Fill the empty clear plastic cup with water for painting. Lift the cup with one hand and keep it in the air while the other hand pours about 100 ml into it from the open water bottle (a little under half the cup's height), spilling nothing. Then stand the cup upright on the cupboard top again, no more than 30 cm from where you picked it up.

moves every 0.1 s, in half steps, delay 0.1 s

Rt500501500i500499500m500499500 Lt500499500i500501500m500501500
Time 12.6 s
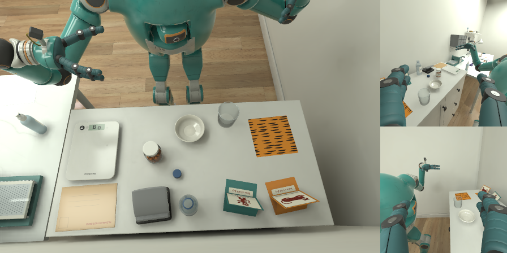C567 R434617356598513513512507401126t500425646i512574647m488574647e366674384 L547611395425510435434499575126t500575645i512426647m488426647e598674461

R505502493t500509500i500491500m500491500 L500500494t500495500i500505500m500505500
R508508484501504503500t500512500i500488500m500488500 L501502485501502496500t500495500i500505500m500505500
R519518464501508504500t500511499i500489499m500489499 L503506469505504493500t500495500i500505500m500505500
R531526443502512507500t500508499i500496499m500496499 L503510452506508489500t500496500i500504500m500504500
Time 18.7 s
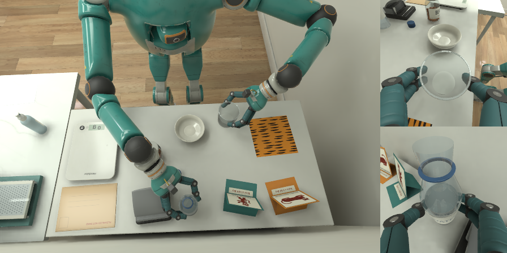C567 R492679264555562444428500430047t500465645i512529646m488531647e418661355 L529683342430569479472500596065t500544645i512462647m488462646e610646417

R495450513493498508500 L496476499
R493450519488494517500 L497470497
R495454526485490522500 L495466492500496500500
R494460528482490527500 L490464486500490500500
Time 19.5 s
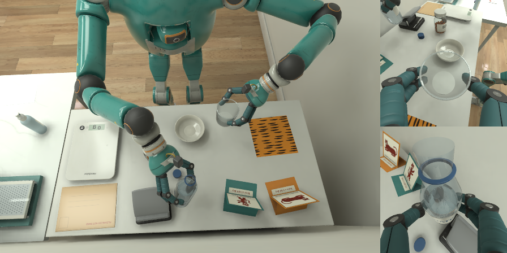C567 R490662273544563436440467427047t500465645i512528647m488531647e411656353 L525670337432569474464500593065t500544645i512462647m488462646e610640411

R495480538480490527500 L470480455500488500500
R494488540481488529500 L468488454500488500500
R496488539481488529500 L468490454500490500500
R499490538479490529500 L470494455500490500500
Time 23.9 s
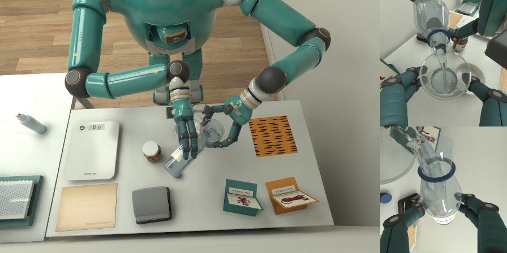C567 R492651296511528405524406475047t500465645i512528647m488531647e411643350 L511665316437569463449500586065t500544645i512462647m488462646e598645390

R499498502499500502500
R499498502499500502500
R502498501497500501500
R500498500497500501500
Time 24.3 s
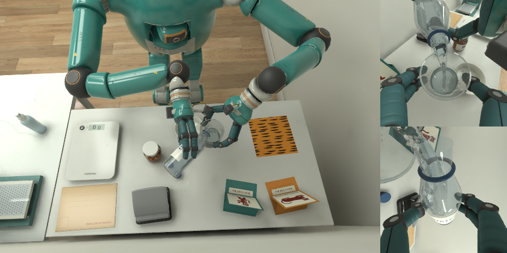C567 R492650296511527404525406476047t500465645i512528647m488531647e411642350 L511665316437569463449500586065t500544645i512462647m488462646e598645390

hold
R500498500499500502500
R500498500
R499498502497500501500
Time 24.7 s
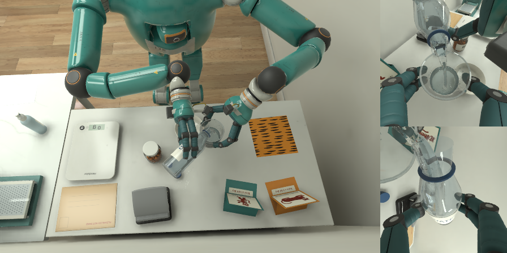C567 R492650296510526404526406477047t500465645i512528647m488531647e412642350 L511665316437569463449500586065t500544645i512462647m488462646e598645390

R499498502
R500502500503500497500
R500506500510500491500
R498512499518500485500
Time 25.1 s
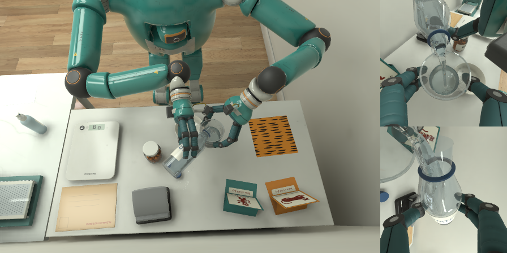C567 R492650296511526404525406478047t500465645i512528647m488531647e412642350 L511665317437569463449500586065t500544645i512462647m488462646e598645390

R498514499522500480500
R498514499523500478500
R500514500519500482500
R500508500510500489500
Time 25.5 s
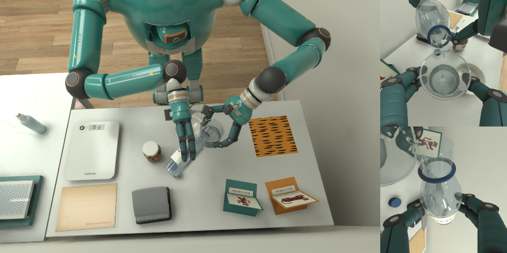C567 R492653296515538409513408463047t500465645i512528647m488531647e410646351 L511665316437569463449500586065t500544645i512462647m488462646e598645390

R502502501504500495500
hold
hold
hold
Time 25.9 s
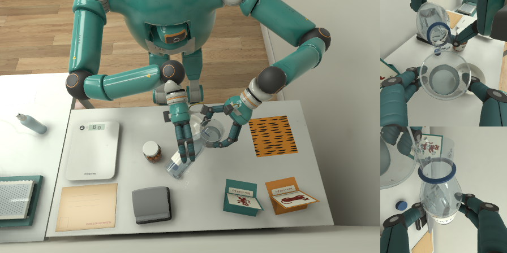C567 R492655296517542411508409459047t500465645i512528647m488531647e410647351 L511665316437569463449500586065t500544645i512462647m488462646e598645390

hold
hold
hold
hold
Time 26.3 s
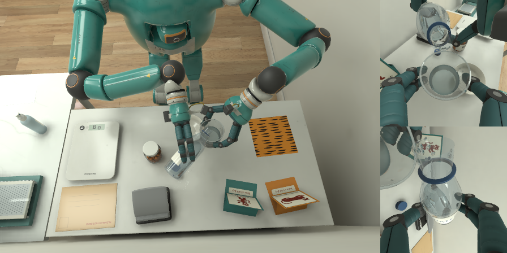C567 R492655296517542411508409459047t500465645i512528647m488531647e410647351 L511665316437569463449500586065t500544645i512462647m488462646e598645390

hold
hold
hold
hold
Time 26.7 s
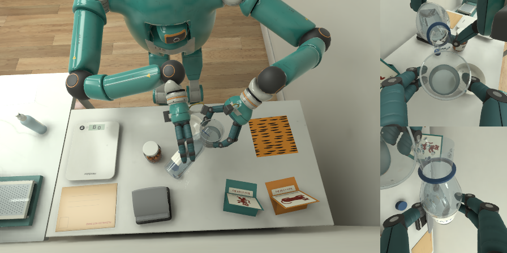C567 R492655296517542411508409459047t500465645i512528647m488531647e410647351 L511665316437569463449500586065t500544645i512462647m488462646e598645390

hold
hold
hold
hold
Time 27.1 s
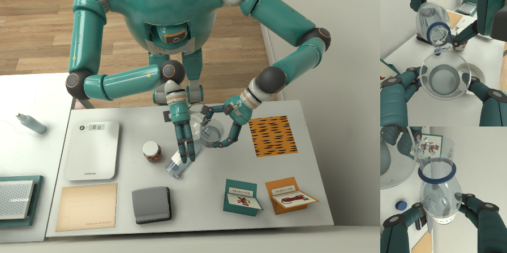C567 R492654296517542411508409459047t500465645i512528647m488531647e410647351 L511665316437569463449500586065t500544645i512462647m488462646e598645390

hold
R497498497503500497500
R494498494507502492500
R490496488512506483500e491500501
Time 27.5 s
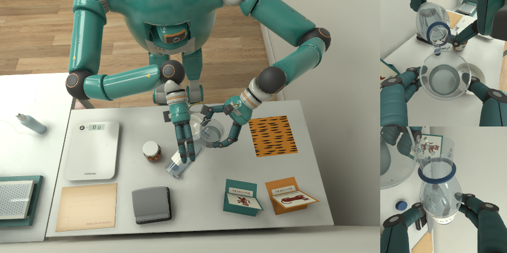C567 R492654296517543411507410458047t500465645i512528647m488531647e409647351 L511665316437569463449500586065t500544645i512462647m488462646e598645390

R490494481518508475500e491502501
R490494475519508471500 L504498506500502500500
R491498471519508471500 L512498515
R494500470519508471500 L520498528500504500500
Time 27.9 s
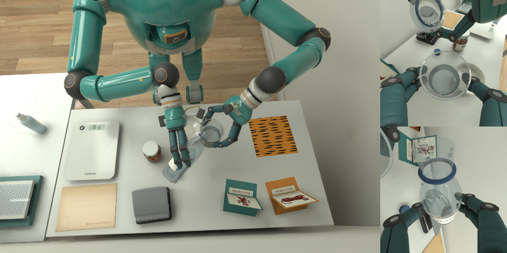C567 R490654292520550416490416447047t500465645i512528647m488531647e408648351 L512665317437569463450500587065t500544645i512462647m488462646e598645390

R496502469522510470500 L524500539500508500500
R498504465522510470500 L529502543500508500500
R498508463520508469500 L530506545500508500500
R498510463519508471500 L530510545500510500500
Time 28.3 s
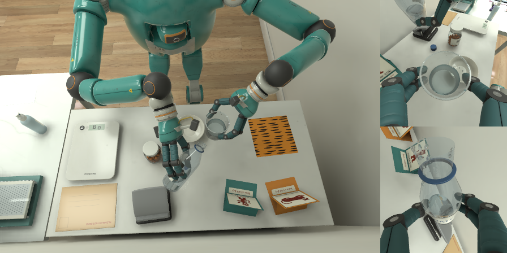C567 R489655285527558423468430436047t500465645i512528647m488531647e409651352 L517665324436569466454500589065t500544645i512462647m488462646e603643398

R500512464521510471500 L530512545500512500500
R504516465521510471500e510506502 L529518543500512500500
R504520465519508471500e508508503 L528524540500512500500
R503522467520508469500e511510504 L524530534500512500500
